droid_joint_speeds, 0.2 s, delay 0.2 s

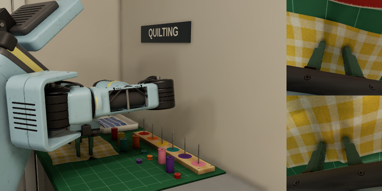R joints 127 38 -99 129 86 -83 42, 389 -129 13, 0 0 -100, 75 -66 0, 36. L joints 131 10 -104 92 -84 77 -51, 496 -8 13, 0 0 -100, 74 -67 0, 35. Torso joints 280. Base. Camera -519 -759 418, 91 39 -17, 40 -92 0

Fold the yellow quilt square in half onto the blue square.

[0.00, -0.01, 0.00, -0.02, 0.01, -0.01, -0.01, 0.70, 0.00, 0.00, 0.00, -0.01, 0.01, 0.01, -0.01, 0.70, 0.000, 0.000, 0.000, 0.00]
